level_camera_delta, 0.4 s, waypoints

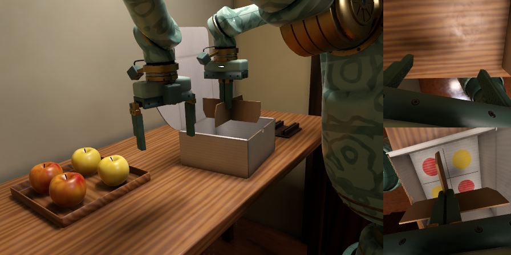R 86 181 804, -1 100 0, -84 -1 55, 2. L -64 195 588, 0 100 0, 81 0 58, 110. Base. Camera 352, -2 29 96, 100 6 0

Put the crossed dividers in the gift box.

R499572504500500500498 L500500500 B500500500
